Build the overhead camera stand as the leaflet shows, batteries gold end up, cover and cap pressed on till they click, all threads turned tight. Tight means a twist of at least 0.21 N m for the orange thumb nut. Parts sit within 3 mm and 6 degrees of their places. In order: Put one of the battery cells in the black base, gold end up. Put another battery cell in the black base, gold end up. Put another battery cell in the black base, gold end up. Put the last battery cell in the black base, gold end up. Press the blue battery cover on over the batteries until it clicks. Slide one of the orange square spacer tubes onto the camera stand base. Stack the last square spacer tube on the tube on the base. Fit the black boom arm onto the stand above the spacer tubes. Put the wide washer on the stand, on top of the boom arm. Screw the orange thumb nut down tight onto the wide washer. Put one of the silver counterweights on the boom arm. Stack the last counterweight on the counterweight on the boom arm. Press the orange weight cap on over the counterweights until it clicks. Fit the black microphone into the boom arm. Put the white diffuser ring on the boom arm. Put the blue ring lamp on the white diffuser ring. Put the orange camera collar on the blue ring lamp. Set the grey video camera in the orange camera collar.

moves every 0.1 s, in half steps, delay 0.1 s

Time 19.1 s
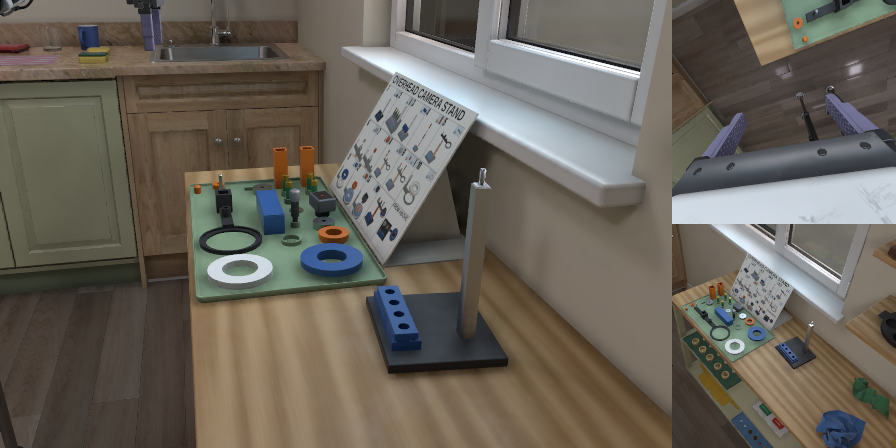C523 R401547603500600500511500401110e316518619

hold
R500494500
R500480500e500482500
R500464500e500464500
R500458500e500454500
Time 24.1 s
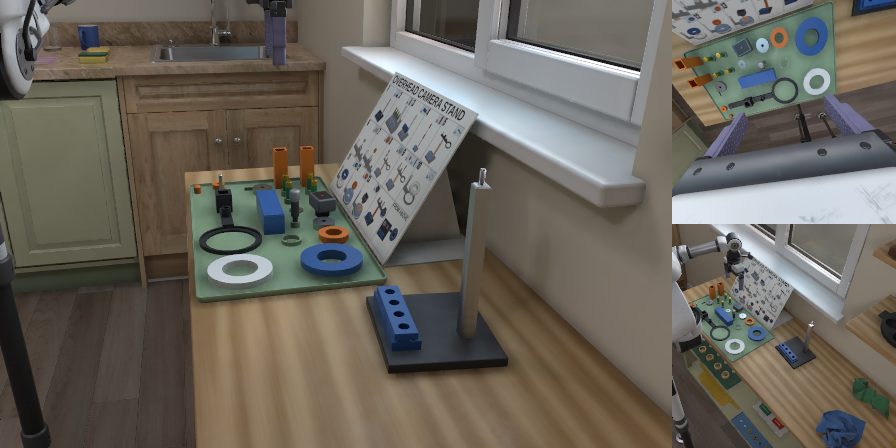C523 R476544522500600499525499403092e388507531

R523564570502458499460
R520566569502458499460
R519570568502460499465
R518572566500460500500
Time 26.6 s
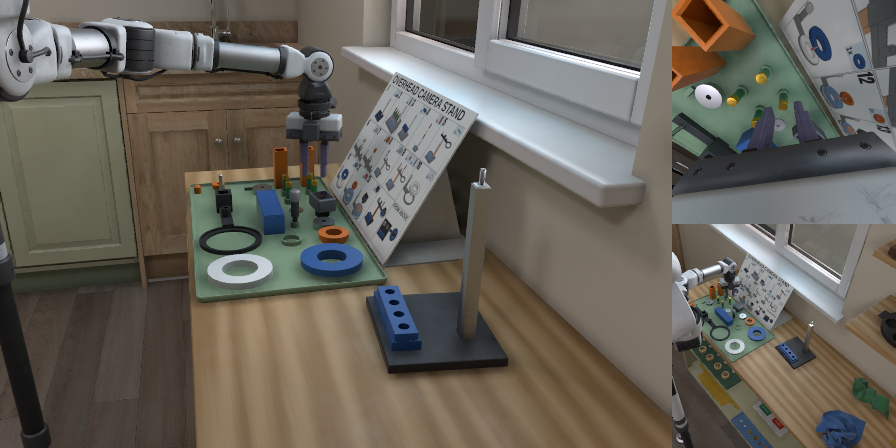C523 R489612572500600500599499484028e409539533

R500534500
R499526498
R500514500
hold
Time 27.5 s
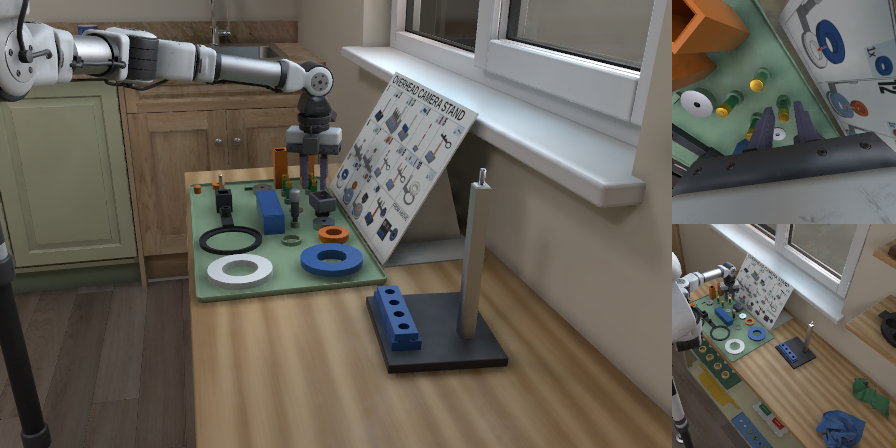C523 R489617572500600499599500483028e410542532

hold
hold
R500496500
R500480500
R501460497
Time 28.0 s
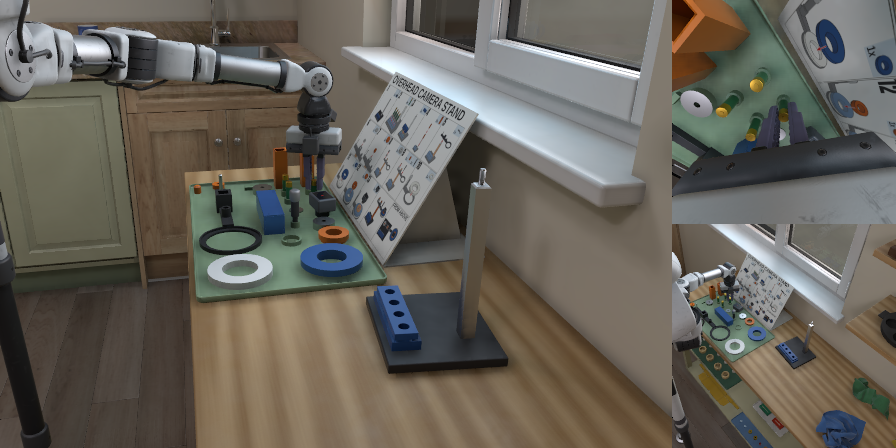C523 R489617572500600499599500483013e409541532

R506436483
R512426462500498500500
R519432435500496500500
R525448413498494501500
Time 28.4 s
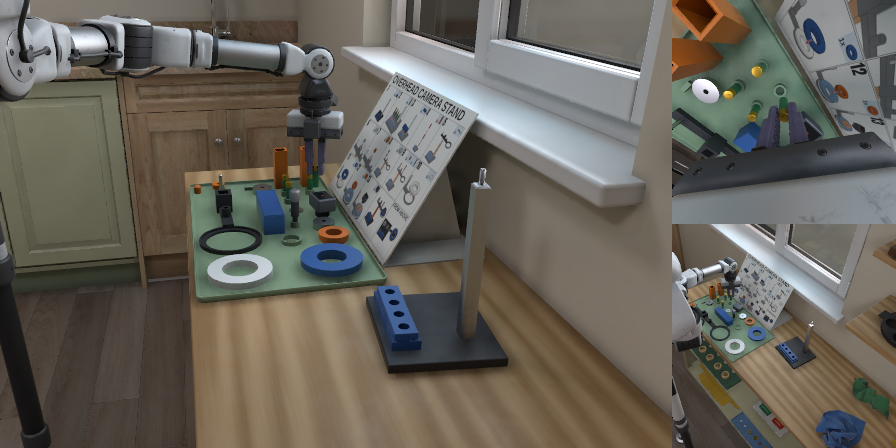C523 R490606569501600500599499484013e407536533

R529458401498494501500
R531462400498494501500
R530466398500494500500
R531470395500494500500
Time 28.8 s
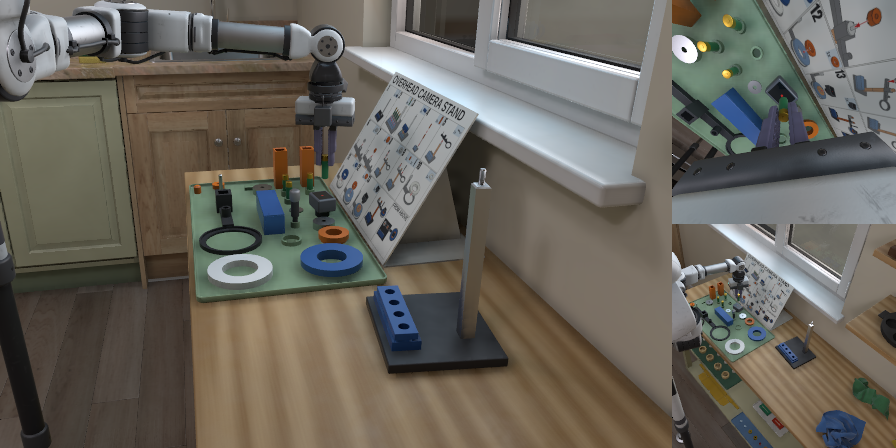C523 R497595548500600500599500489013e408529533

R528472395500494500500
R528476395498494501500
R525480394497494499500
R527484393
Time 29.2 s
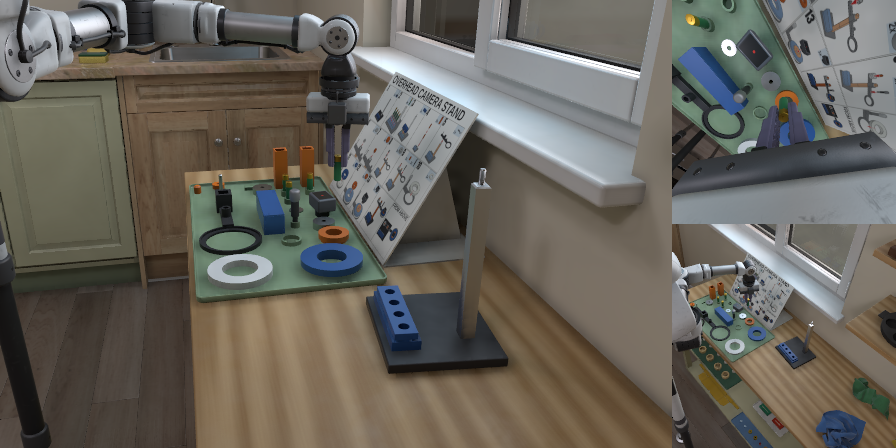C523 R502591529500600500600500492013e411527532

R526488391500496500500e538500489
R526492391500494500500
R523496391500494500500
R522498392500494500500
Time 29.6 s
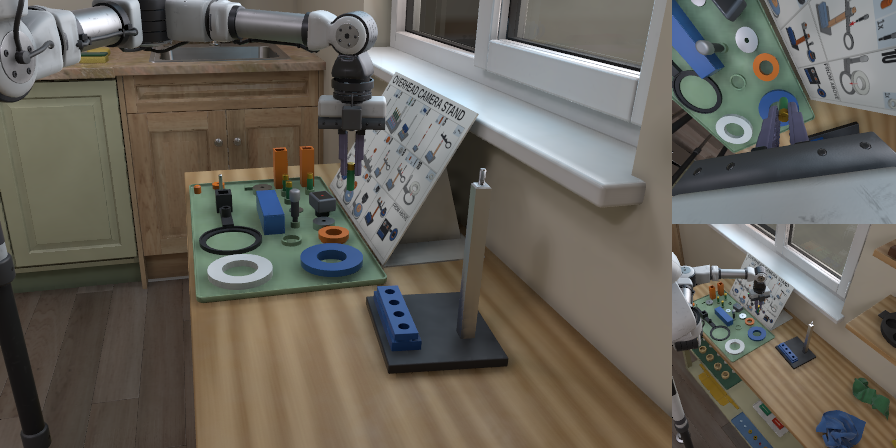C523 R507588507500600500600500496013e419526530

R522502392500494500500
R522506392498494501500
R521510390498494501500
R519514391499494498500
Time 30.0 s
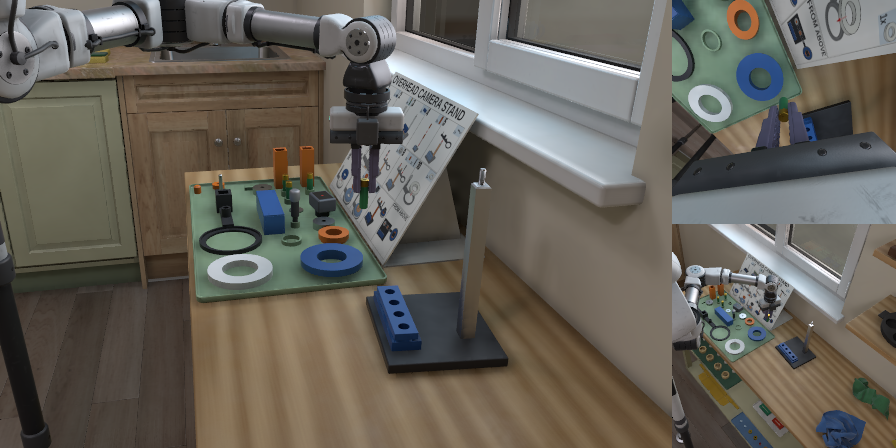C523 R513588483500600500600500501013e434525524

R519516391499494498500
R519516391500494500500
R520514393500494500500
R520516393
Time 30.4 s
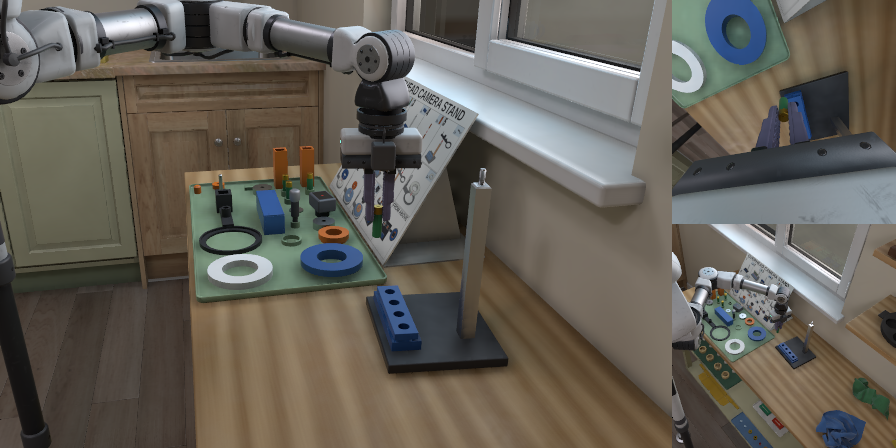C523 R517592460500600500600500505013e447527515

R520516393499496498500
R518518394500494500500e562518440
R515526405500494500500
R513538420500496500500
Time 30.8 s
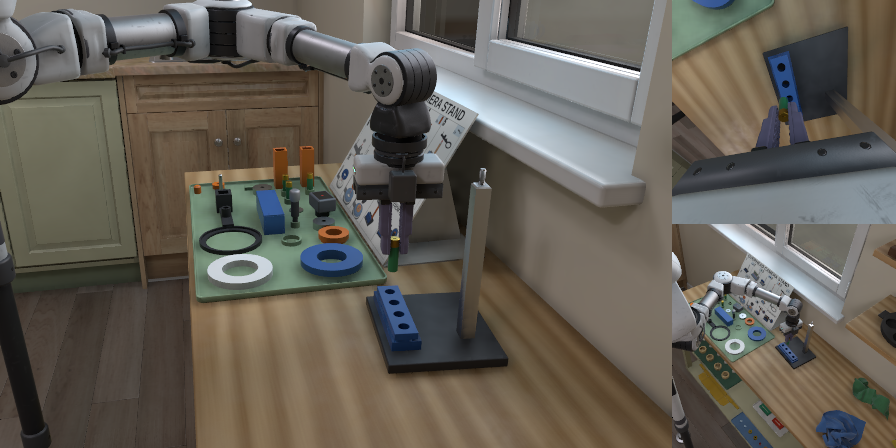C523 R520595442500600500600500508013e457528507

R509546453
R503546482
R500530500
hold
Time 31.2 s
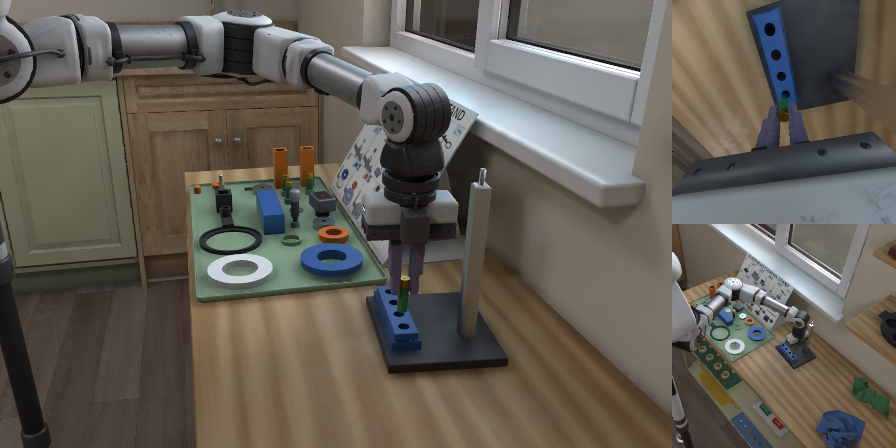C523 R522603431500600501599500510013e464533499

hold
hold
hold
R503510501499500498500
R505518501
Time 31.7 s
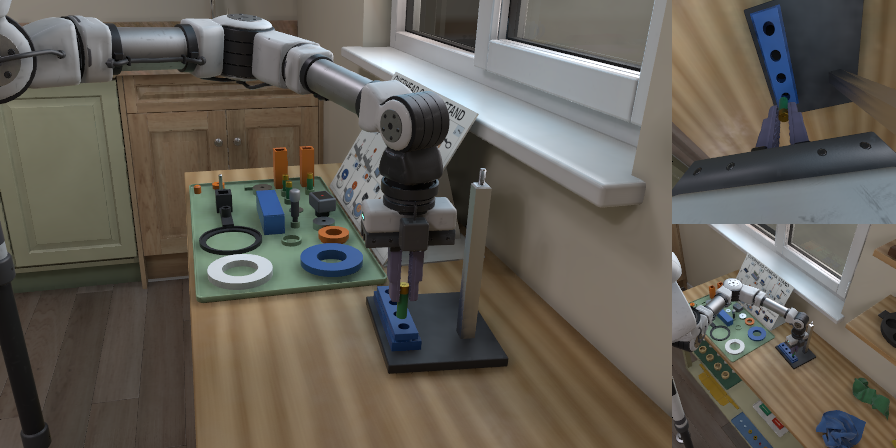C523 R522604431500600500599500510013e463534499

R505522501
R503518501
R502518499
R499520498
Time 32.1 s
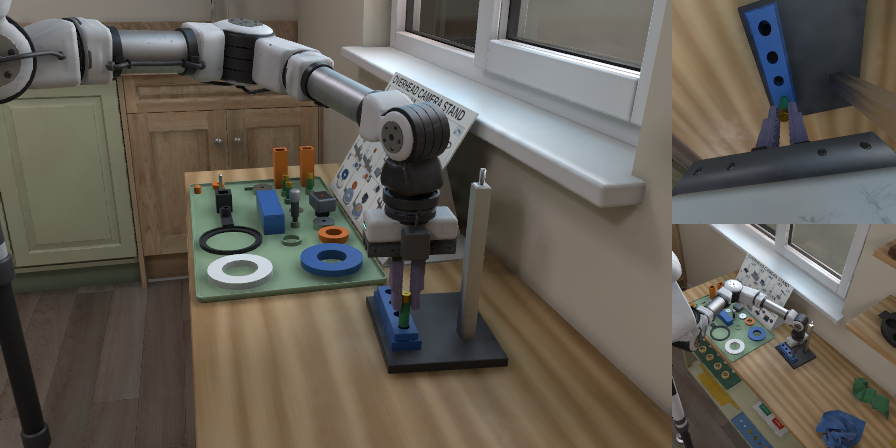C523 R523609431501600500599499510013e464536499

R499526498
R500530500
R500520500
R500508500
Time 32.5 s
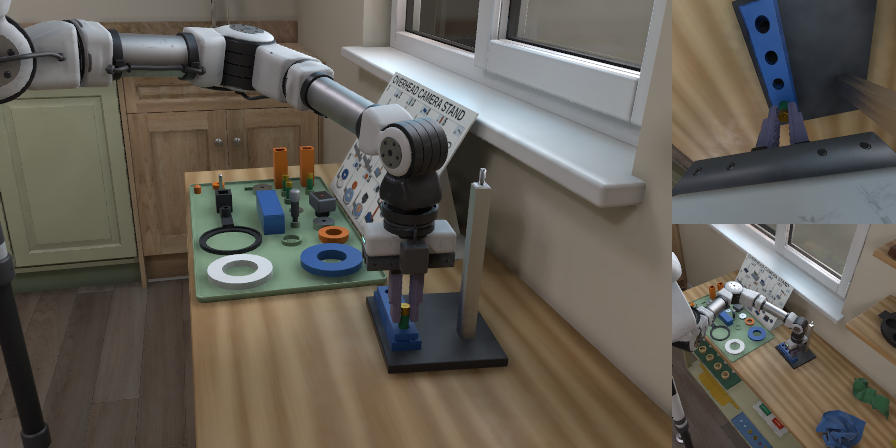C523 R523614431501600500599499510013e464539498

R500500500
hold
hold
R500500500500500500515
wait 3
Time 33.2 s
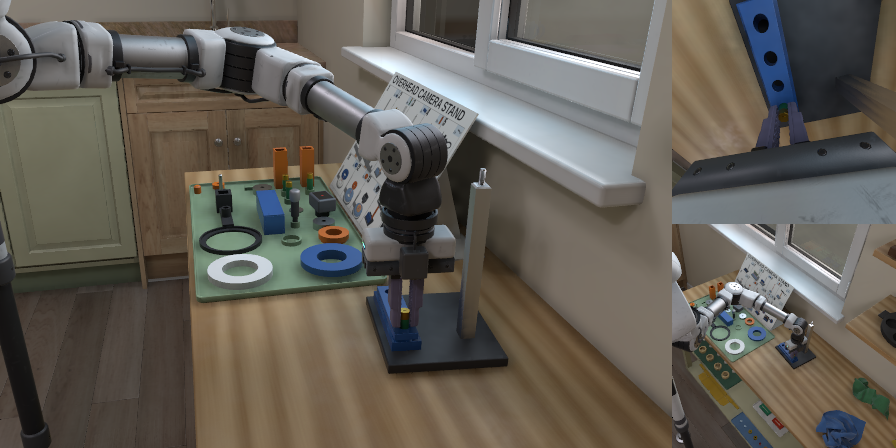C523 R523614431501600500599499510018e464539498

hold
hold
R500490500
R500470500
R497452514500494500500
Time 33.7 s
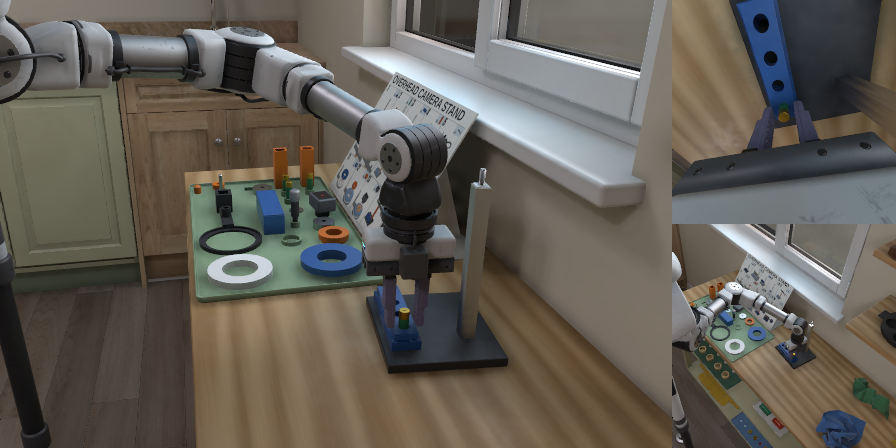C523 R523613431501600500599499510028e464538499

R488446535500488500500
R480456563500478500500
R471470587500470500500
R465482602500464500500
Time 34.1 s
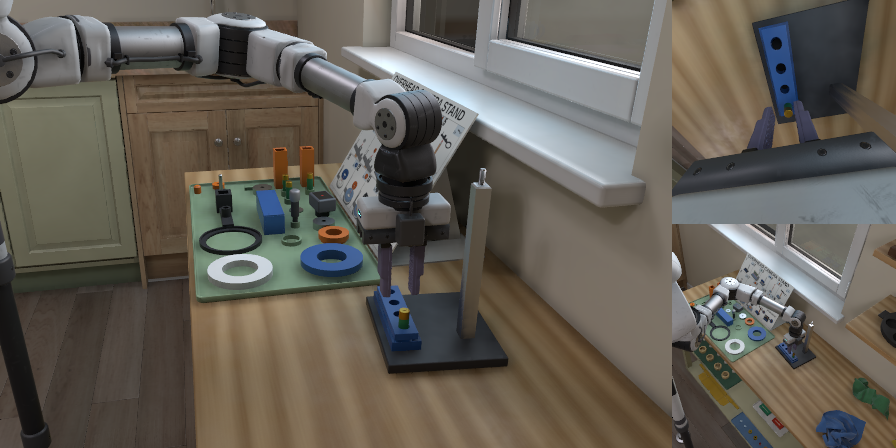C523 R520603439501600500598499521028e456532507

R464486608500462500500e424496568
R464488608500462500500
R462490609498462501500
R464488608498462501500
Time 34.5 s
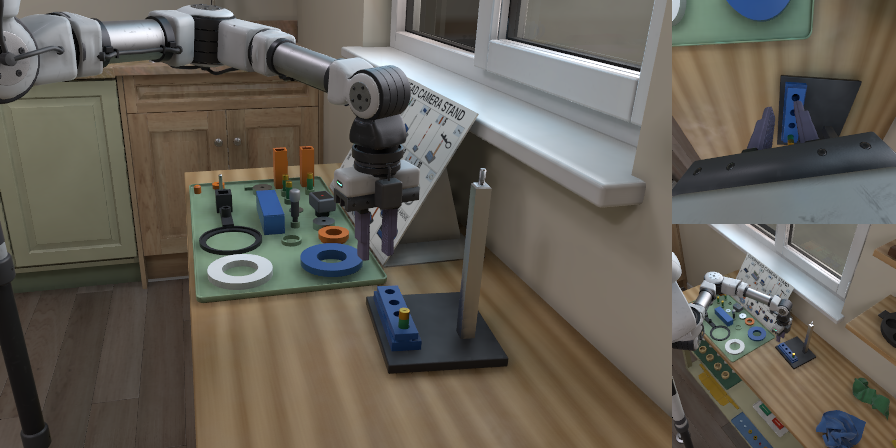C523 R512601461502600500589499546028e440531520

R464486608501462502500
R463488606501462502500
R464490608501462502500
R465492609500462500500
